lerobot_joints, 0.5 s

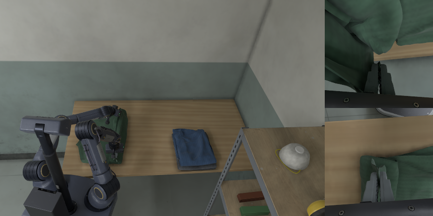R joints -61 49 -61 123 43 34 -46, 386 -131 87, 10 4 -99, -33 95 0, 4. L joints 2 85 52 47 71 -36 -136, 798 -29 92, 75 -22 -62, 29 96 0, 3. Torso joints 518. Base. Camera -625 -537 1603, 71 9 -70, 20 -98 8
{"right_j1.pos": -61.2, "right_j2.pos": 48.7, "right_j3.pos": -61.4, "right_j4.pos": 123.0, "right_j5.pos": 43.3, "right_j6.pos": 33.9, "right_j7.pos": -46.0, "right_grip.pos": 3, "left_j1.pos": 2.1, "left_j2.pos": 85.5, "left_j3.pos": 51.9, "left_j4.pos": 46.5, "left_j5.pos": 71.3, "left_j6.pos": -35.5, "left_j7.pos": -135.6, "left_grip.pos": 2, "t1.pos": 518.3, "forward.pos": 0.0, "left.pos": 0.0, "turn_left.pos": 0.0}

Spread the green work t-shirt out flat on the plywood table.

{"right_j1.pos": -60.9, "right_j2.pos": 48.7, "right_j3.pos": -61.4, "right_j4.pos": 122.8, "right_j5.pos": 43.2, "right_j6.pos": 34.1, "right_j7.pos": -46.1, "right_grip.pos": 0, "left_j1.pos": 2.0, "left_j2.pos": 85.6, "left_j3.pos": 51.9, "left_j4.pos": 46.2, "left_j5.pos": 71.4, "left_j6.pos": -35.5, "left_j7.pos": -135.9, "left_grip.pos": 0, "t1.pos": 518.3, "forward.pos": 2.6, "left.pos": -6.6, "turn_left.pos": 0.0}
